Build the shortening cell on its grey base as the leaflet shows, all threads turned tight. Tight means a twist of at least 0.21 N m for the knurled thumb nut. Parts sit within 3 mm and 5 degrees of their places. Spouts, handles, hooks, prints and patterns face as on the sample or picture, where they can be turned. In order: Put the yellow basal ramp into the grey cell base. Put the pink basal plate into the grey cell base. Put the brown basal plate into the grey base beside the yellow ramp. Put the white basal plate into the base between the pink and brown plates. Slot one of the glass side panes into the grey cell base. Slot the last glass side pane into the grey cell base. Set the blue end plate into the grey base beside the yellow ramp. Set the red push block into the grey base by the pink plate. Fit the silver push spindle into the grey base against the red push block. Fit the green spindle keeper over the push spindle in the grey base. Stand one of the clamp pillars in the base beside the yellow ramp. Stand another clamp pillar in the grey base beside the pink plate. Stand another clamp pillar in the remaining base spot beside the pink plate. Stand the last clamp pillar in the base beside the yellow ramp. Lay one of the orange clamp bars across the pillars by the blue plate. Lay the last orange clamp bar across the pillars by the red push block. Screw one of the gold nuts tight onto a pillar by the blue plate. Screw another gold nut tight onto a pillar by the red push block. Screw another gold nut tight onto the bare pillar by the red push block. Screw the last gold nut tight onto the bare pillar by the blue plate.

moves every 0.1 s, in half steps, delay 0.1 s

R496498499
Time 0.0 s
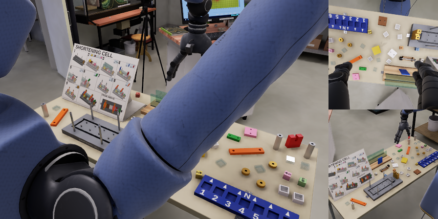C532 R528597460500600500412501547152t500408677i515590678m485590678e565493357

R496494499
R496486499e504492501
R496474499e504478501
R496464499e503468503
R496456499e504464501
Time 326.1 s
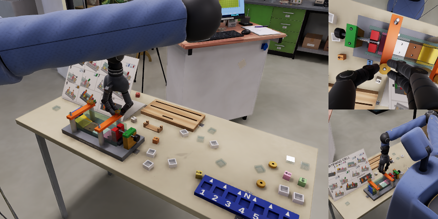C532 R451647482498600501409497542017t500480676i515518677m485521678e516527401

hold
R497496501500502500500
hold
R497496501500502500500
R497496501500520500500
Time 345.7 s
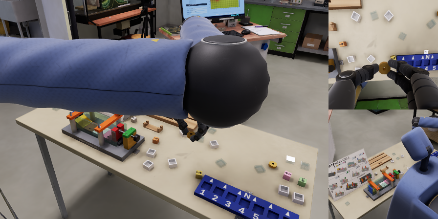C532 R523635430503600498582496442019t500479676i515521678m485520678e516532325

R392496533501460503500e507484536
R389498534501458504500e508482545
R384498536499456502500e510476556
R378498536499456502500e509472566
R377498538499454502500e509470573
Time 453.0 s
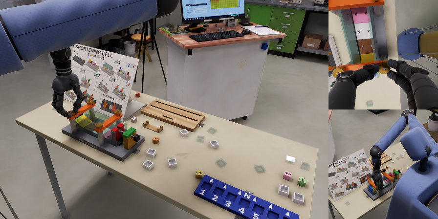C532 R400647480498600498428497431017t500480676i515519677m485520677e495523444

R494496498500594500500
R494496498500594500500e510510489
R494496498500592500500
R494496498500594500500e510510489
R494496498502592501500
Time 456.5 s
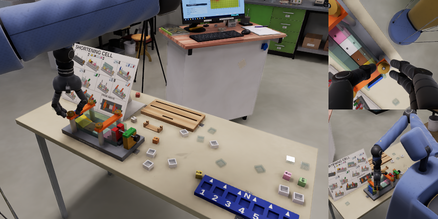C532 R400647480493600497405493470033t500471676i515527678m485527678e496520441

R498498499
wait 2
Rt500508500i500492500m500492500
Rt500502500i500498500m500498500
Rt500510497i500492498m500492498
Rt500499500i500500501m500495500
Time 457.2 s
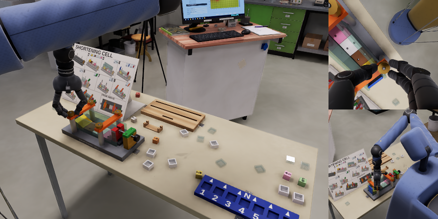C532 R400647480493600498405493471026t500475677i515523678m485523678e496520441

Ri500501500m500496500
Rt500502500i500498500m500499500
Rt500511496i500492497m500494497
Rt500512496i500491497
R496498499501512498500t500512495m500494497
R496498499501532498500t500514495i500491497m500492497e510502491
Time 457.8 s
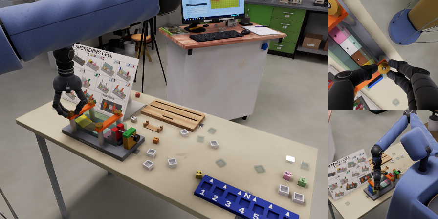C532 R400647480493600497405493471022t500476676i515521677m485519677e496520442

R496496499502546501500t500515494i500489496m500489496
R497496497502556501500t500517493i500488496m500488496
R497498497500546500500t500520492i500486495m500486495
R498498495498522499500t500522491i500484494m500485495
R495496496500506500500m500487495
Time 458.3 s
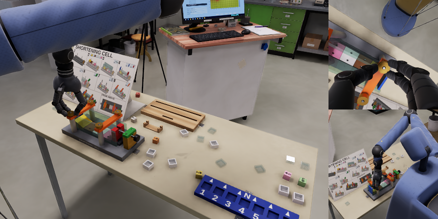C532 R400647480493600501401493509019t500477676i515520677m485517676e497522440

R495496496t500523491i500482494m500485495
Ri500483494
Rt500512496i500491497m500493497
Rt500500499i500500499m500500499
Rt500498500i500502500m500501500
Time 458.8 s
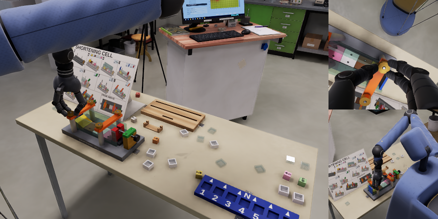C532 R400647480493600501401493512019t500477676i515520677m485518677e498522440

Rt500498500i500503500m500502500
R497498497t500498500i500503500m500503500
Re501496496
hold
hold
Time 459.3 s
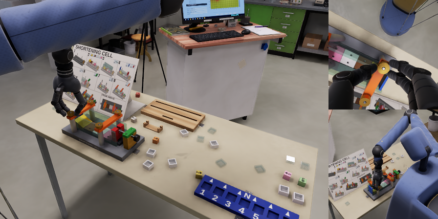C532 R400647480493600501401493512026t500473676i515524677m485521677e497521440

Rt500501500
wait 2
R498496499500476500500
R497496501500454500500
R496498501500446500500m500500499
R496500501500448500500e494494504
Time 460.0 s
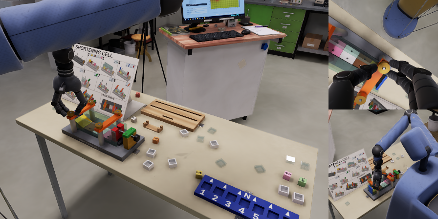C532 R400647480493600500400493495026t500474676i515524677m485522677e497521440

R497498501500470500500
R497496501500490500500i500501500m500502501
R497498497t500499500i500502500m500504501
hold
Rt500498500m500503501
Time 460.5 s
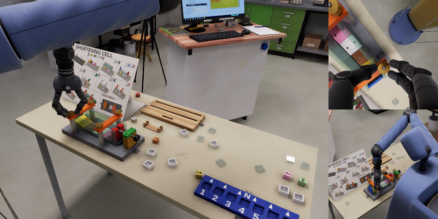C532 R400647480493600498405493470027t500474676i515525677m485523677e496520441

Ri500501501m500502501
Rt500504501i500493501m500494501
Rt500506501i500495501m500495501
Rt500506499i500496499m500496499
Rt500515494i500491496m500490496
Rt500521490i500485494m500485494
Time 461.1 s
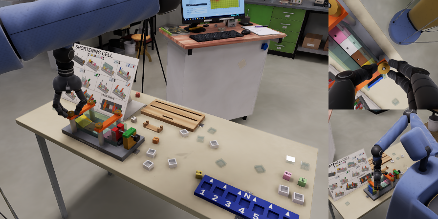C532 R400647480493600498405493470023t500475677i515522678m485521678e496520441

R496498501t500522491
R496496501500512500500t500523490i500486495m500484494
R496496501500532500500
R496496501500548500500t500523490i500485495m500482494
R496496499500556500500
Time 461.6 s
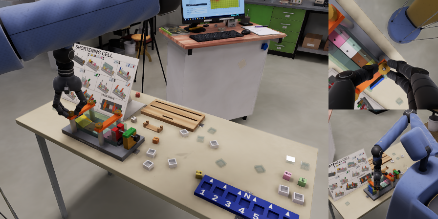C532 R400647480493600498403493478018t500478676i515519677m485520677e497520441

R496496499500546500500e508506488
R496496501500524500500
hold
hold
Rt500518493i500489496m500487495
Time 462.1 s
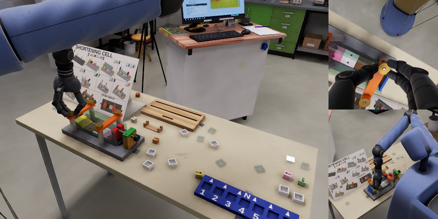C532 R400647480493600500401493511018t500478676i515518677m485520677e497521440

Rt500506498i500496499m500495499
Rt500499500i500501500m500501500
Rt500498500i500502500m500502500
Rt500498500i500504500m500503500
Rt500498500i500503500m500503500
Rm500503500
Ri500501500
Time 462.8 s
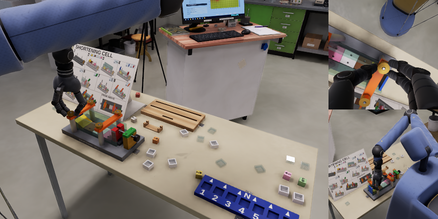C532 R400647480493600501401493512026t500474676i515522677m485523678e497521440

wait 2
Ri500502500m500501500
Rt500499500i500503500m500502500
hold
Rt500499500
Rt500499500
R496496499t500498500i500502500m500502500
R496486499
R498476499
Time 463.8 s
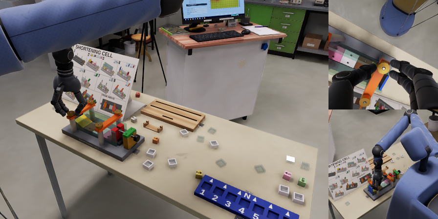C532 R400646480493600501401493512033t500471676i515527677m485527678e497521440

R499468502500498500500
R502466507500496500500
R513470524500490500500
R523476544500484500500e505482487
R534486562500476500500e500486494
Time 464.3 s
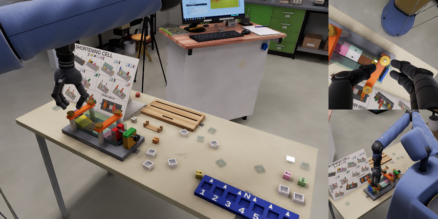C532 R402639484493600500400493506035t500471676i515528677m485528678e498516437

R542494574501472498500e497496501
R542502574501472498500e499500504
R537506565500474500500e495504509
R526514547503480499500e497510508
R516522529503488499500
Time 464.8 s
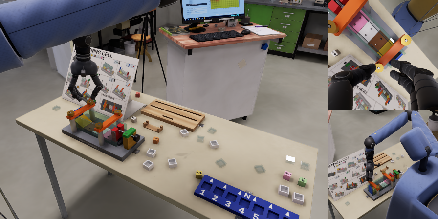C532 R413639502493600498402492482035t500471676i515528677m485528678e497514439

R505526510
R499526502
R498522499
R496514499
R496506499
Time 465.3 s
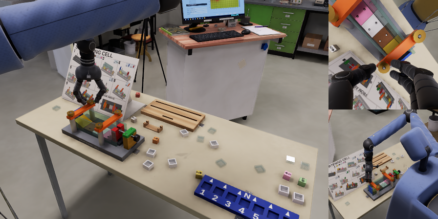C532 R415646505493600498403493478035t500471676i515528677m485528678e496519441

hold
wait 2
Rt500508500i500493500m500492500
Rt500511500i500489500m500489500
Rt500501500i500501500m500500501
Rt500506498i500497499m500497499
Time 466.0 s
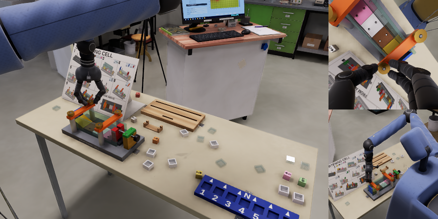C532 R415647505493600498403493478022t500477677i515521678m485521678e496519441

Rt500514494i500491497m500491496
Rt500525490i500481494m500481493
Rt500524489i500483494
Rt500523490m500483494
R496496499500502500500
R496496499500508500500
R494496498500520500500
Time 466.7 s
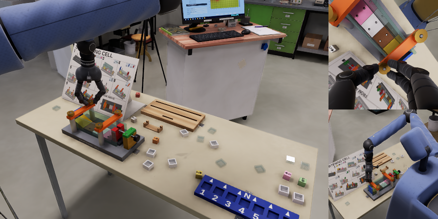C532 R415647505493600498402493479018t500479676i515519677m485520677e496520441

R494496498500534500500e504506495
R497496497500542500500
R496496499500544500500
R496496499500534500500
R496496501500518500500
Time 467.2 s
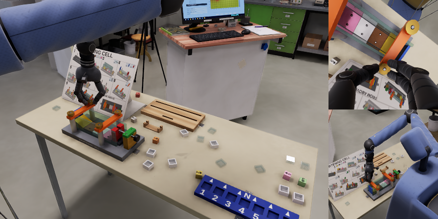C532 R415647504493600501401493508018t500479676i515519677m485520677e498521440

hold
R496496501
hold
Rt500512496i500493498m500491497
Rt500501500i500499500m500499500
Rt500499500i500501500m500501500
Rt500498500i500503500m500503500
Rt500497499i500504500m500504500
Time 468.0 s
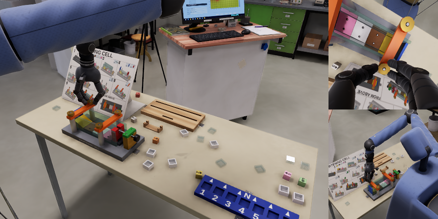C532 R415647504493600501401493515021t500477677i515519677m485521678e498522439

Rt500493499i500509500m500508500
Rt500482499i500520500m500516500
Rt500476500i500525500m500522500
Rt500479501i500521501m500521500
Rt500488501
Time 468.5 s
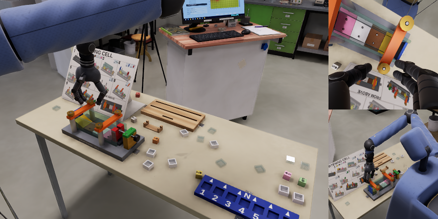C532 R415647505493600501402493516063t500456676i515542677m485541678e498522439

hold
hold
R496496499
R496490499
R498480499
R498470499
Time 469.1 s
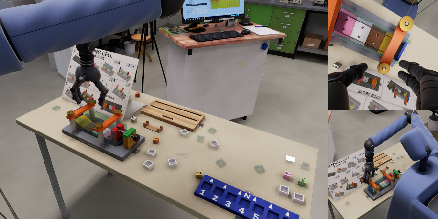C532 R415646505493600501402493516079t500448677i515550678m485550678e498521439

R497454497e502474488
R496436499e498458487
R496424501501496498500
R494420498499492496500
R496420499498488495500e481430494
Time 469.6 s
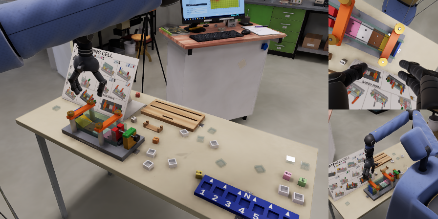C532 R415633505494600502401494515079t500448677i515550678m485550678e498512436

R496424501498486493500e470408496
R496434501498486493500e472424497
R494452498498488493500e481456500
R498474499e492482499
hold
